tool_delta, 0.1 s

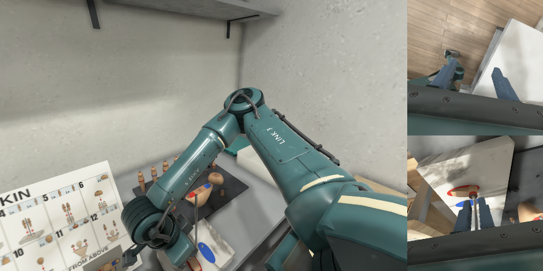R -37 450 260, 34 90 28, -64 0 77, 14. L -490 353 -304, -1 100 1, -72 -1 69, 66. Base. Head -40 26. Camera 523, 0 44 90, 100 0 0

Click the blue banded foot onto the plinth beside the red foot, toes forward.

R511500489 L500500500 B500500500
